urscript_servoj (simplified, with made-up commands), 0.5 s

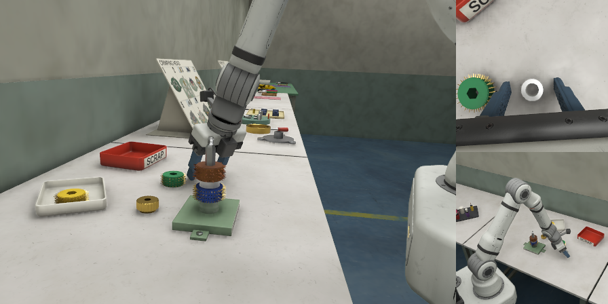R joints -2 36 123 -107 11 -50, 581 -27 16, 40 -17 -90, -39 -92 0, 65. Torso joints 478. Camera 196 607 254, 45 -86 -25, -88 -47 4
servoj([-0.0276, 0.6287, 2.1530, -1.8622, 0.1933, -0.8812])
rq_move(105)
set_torso([0.478])

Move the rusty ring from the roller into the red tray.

servoj([-0.0303, 0.5657, 2.1609, -1.5844, 0.1829, -1.1701])
rq_move(101)
